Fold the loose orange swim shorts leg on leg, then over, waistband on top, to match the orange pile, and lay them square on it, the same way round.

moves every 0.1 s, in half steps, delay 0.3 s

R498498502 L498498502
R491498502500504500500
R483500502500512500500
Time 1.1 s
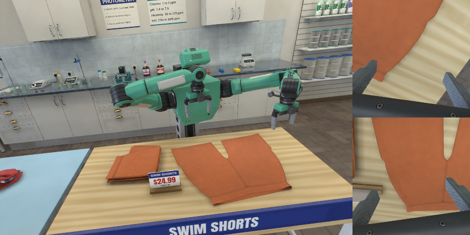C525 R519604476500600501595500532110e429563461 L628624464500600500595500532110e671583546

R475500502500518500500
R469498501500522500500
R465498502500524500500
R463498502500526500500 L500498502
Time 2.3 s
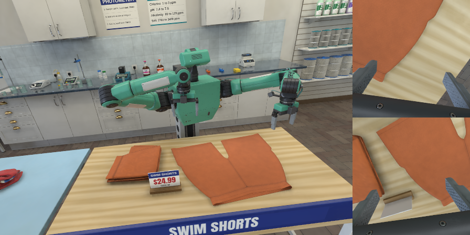C525 R501603476500600501599500486110e411565470 L628624464500600500595500532110e671583546

R448498503500536500500
R448498503500536500500e457516533
R448498503500538500500
R450498503500538502500
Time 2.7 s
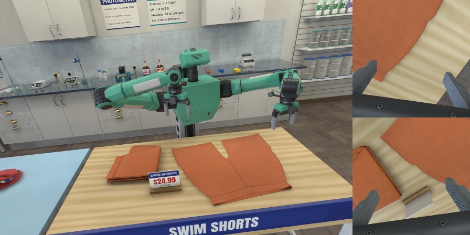C525 R491604476500600501592500460110e401569476 L628624464500600500595500532110e671583546

R451500501500536502500
R451500501500536500500
R452498501500534500500
R452498501500534500500
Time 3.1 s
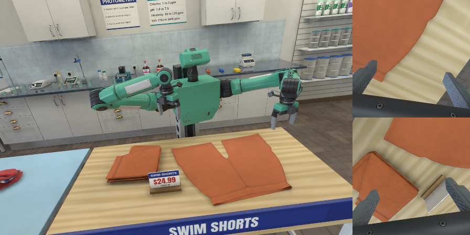C525 R480603476500600500577500436110e392574483 L628624464500600500595500532110e671583546

R456498502500532500500
R456498502500532502500
R458498503500530502500
R461498501500528500500
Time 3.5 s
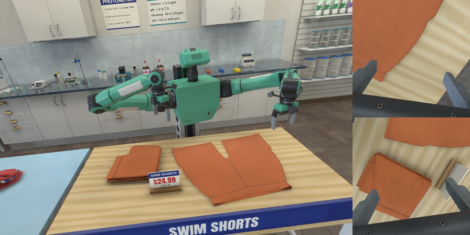C525 R470604476501600500559500419110e385580489 L628624464500600500595500532110e671583546

R465498502500526500500
R469498503500526500500
R470500504500522500500
R473500502500520500500
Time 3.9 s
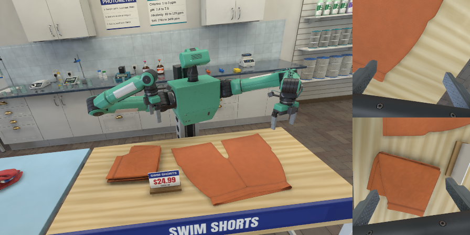C525 R462603475501600500540500408110e379586494 L628624464500600500595500532110e671583546

R481498502500514502500
hold
hold
hold
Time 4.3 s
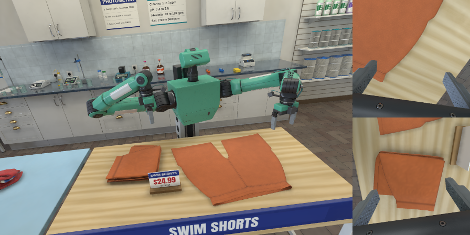C525 R455604475501600500524500403110e376591498 L628624464500600500595500532110e671583546

hold
hold
R501498506
hold
hold
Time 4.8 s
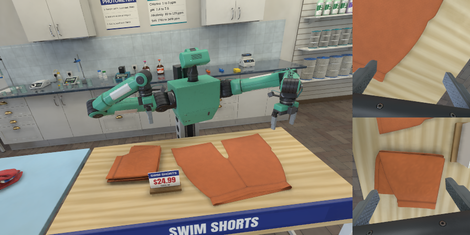C525 R455603475500600500523500403110e376591499 L628624464500600500595500532110e671583546

R500498502
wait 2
R502490502e499488504 L500492502e498492498
R502480502e499476504 L500480502e498482498
R499466504e500468500 L500466502e498472498
